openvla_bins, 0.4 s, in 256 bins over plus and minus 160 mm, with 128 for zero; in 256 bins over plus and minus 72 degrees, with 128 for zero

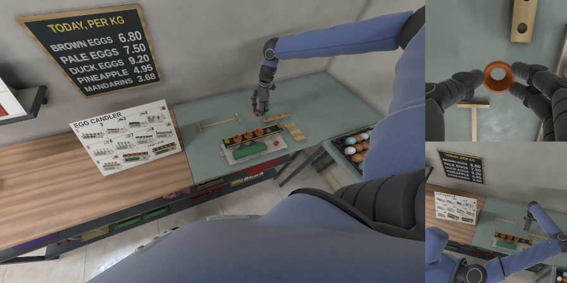R 275 -196 977, 2 58 81, 33 77 -56, 33, tips 0 -27 176, 15 28 177, -15 29 178. Base. Head -14 56. Camera 790, 0 -55 -83

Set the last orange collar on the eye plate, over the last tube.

151 173 69 124 129 127 30 128 128 128 128 128 128 128 128 128 128 128 128 128 128
